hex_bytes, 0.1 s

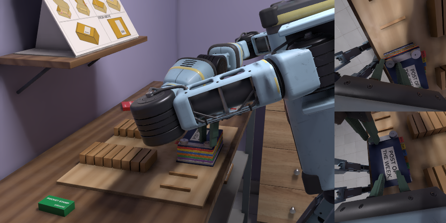R 119 428 1172, -18 82 -55, -95 0 31, 32. L 114 422 1038, 0 100 0, -60 0 80, 32. Base. Camera 1357, 0 31 95, 100 0 0

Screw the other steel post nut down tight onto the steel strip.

800800800800800800B50800800800800800800E32800800800
